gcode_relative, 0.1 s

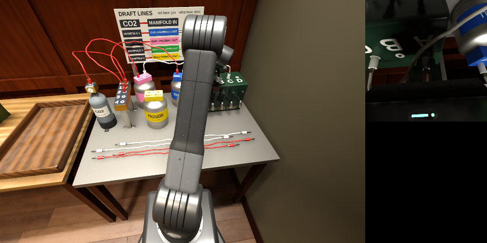R 766 -208 228, 62 6 -78, -10 100 0, 15. Base. Head -2 45. Camera -88 -4 697, 71 -3 -71, -4 -100 0

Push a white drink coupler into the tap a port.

G91 G1 X0.0 Y0.0 Z-5.3 A0.0 B0.0 C0.0 S0.0
